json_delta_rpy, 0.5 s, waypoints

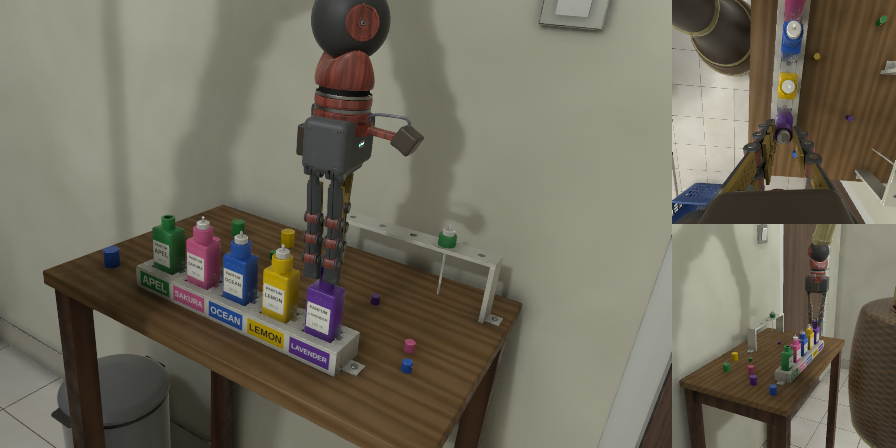R 532 -239 141, 1 0 -100, 92 40 1, 25. Base. Camera 110 -671 433, 65 66 -38, 73 -68 9

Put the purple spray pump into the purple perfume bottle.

{"arm": {"position": {"x": 0.7, "y": -1.1, "z": -11.2}, "rotation": {"roll": -0.4, "pitch": 0.5, "yaw": -62.0}, "grip": 0.11}}
